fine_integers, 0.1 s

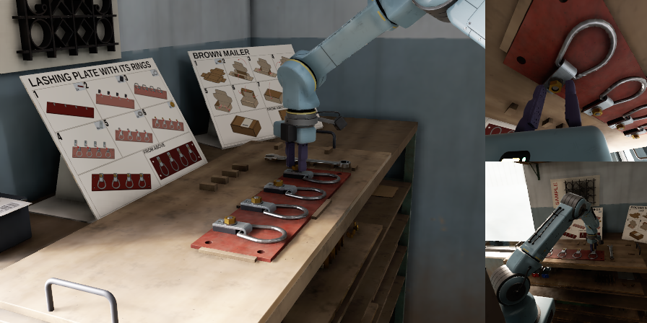R 621 -256 869, 0 0 -100, -82 57 0, 32. Base. Camera 256 816 1187, 41 -87 -26, -91 -42 -2
62061,-25607,86950,14630,-27778,-10,3209,0,0,0

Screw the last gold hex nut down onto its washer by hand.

61860,-26258,86952,20669,-23638,15,3209,11,-3,-1
